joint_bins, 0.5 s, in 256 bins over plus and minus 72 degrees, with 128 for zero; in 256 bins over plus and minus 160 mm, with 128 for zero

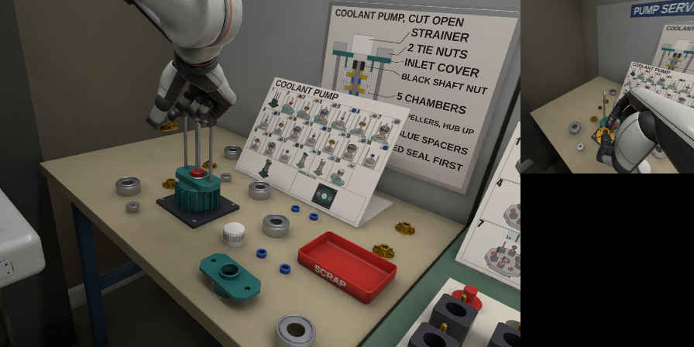R joints 47 3 117 18 95 -102, 424 -124 240, -19 50 -84, 94 35 -1, 5, tips 24 47 155, 25 82 157, 9 64 89, -14 61 80, -31 60 72. Torso joints 437. Base. Camera 46 -711 457, 68 61 -41, 69 -72 7

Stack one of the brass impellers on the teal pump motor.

108 143 102 128 131 139 0 128 128 128 128 128 128 128 128 128 128 128 128 128 128 128 128 128 128 128
